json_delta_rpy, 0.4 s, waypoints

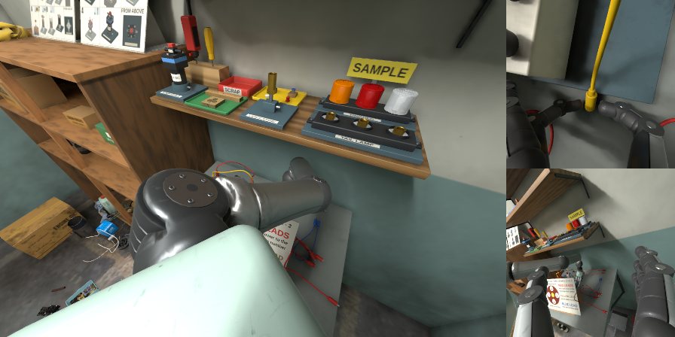R 408 -222 575, 51 86 -7, 80 -50 -34, 126, tips 0 -75 145, 23 74 147, 0 74 147, -23 74 147. L 432 525 13, -33 19 -92, 76 64 -14, 21, tips 0 20 129, 23 -103 129, 0 -18 131, -23 -102 130. Base. Head 61 43. Camera 95 72 811, 35 64 -68, 88 -48 0

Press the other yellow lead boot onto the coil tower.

{"right": {"position": {"x": -0.1, "y": -0.1, "z": 0.0}, "rotation": {"roll": 0.1, "pitch": -0.1, "yaw": 0.0}, "thumb": {"thumb_x": 0.0, "thumb_y": 0.1, "thumb_z": 0.0}}, "left": {"position": {"x": -3.3, "y": 1.7, "z": -9.0}, "rotation": {"roll": 0.1, "pitch": 0.1, "yaw": 0.0}, "thumb": {"thumb_x": 0.0, "thumb_y": -0.2, "thumb_z": 0.0}, "index": {"index_x": 0.0, "index_y": 0.2, "index_z": 0.2}, "middle": {"middle_x": 0.0, "middle_y": 0.2, "middle_z": -0.1}, "ring": {"ring_x": 0.0, "ring_y": -1.5, "ring_z": -1.1}}, "head": {"pan": -0.1, "tilt": 0.0}}
